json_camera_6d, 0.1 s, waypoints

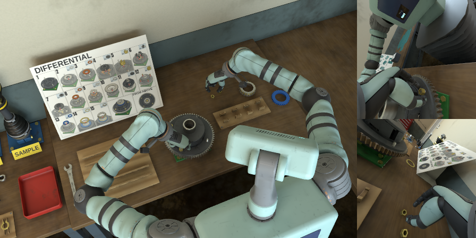R 142 -116 1400, 1 52 85, -100 -3 3, 14, tips 12 21 104, 13 57 106, 5 37 62. L 10 101 1207, 6 34 94, -97 -19 14, 12, tips 13 -22 104, 13 -57 105, 6 -36 62. Base. Camera 1180, -1 -52 -85
{"right": {"position": [0.142, -0.116, 1.400], "rotation": [-0.038, 0.851, -0.523, -0.999, -0.027, 0.029], "gripper": 0.014, "thumb": [0.012, 0.021, 0.104], "index": [0.013, 0.057, 0.106], "middle": [0.005, 0.037, 0.062]}, "left": {"position": [0.010, 0.101, 1.207], "rotation": [-0.225, 0.920, -0.321, -0.972, -0.190, 0.136], "gripper": 0.012, "thumb": [0.013, -0.022, 0.104], "index": [0.013, -0.057, 0.105], "middle": [0.006, -0.036, 0.062]}, "base": [0.000, 0.000, 0.000]}

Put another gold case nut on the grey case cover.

{"right": {"position": [0.142, -0.116, 1.400], "rotation": [-0.039, 0.851, -0.524, -0.999, -0.029, 0.028], "gripper": 0.014, "thumb": [0.012, 0.021, 0.105], "index": [0.012, 0.058, 0.106], "middle": [0.005, 0.037, 0.063]}, "left": {"position": [0.009, 0.100, 1.204], "rotation": [-0.224, 0.919, -0.324, -0.972, -0.190, 0.136], "gripper": 0.011, "thumb": [0.013, -0.023, 0.105], "index": [0.013, -0.054, 0.105], "middle": [0.005, -0.036, 0.062]}, "base": [0.000, 0.000, 0.000]}
